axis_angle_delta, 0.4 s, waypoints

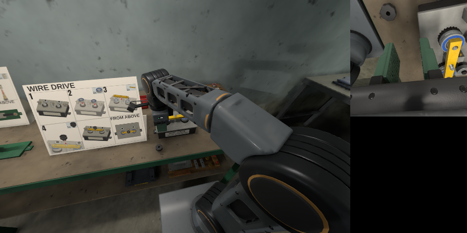R 351 141 127, 1 0 -100, 100 -1 1, 32. Base. Camera 21 150 483, 71 -14 -69, -20 -98 0

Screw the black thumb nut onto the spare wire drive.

position: -3.6 3.7 -6.8; rotation: 0.87 0.50 0.02 0.7; gripper: 5.6
base: 0.0 0.0 0.0
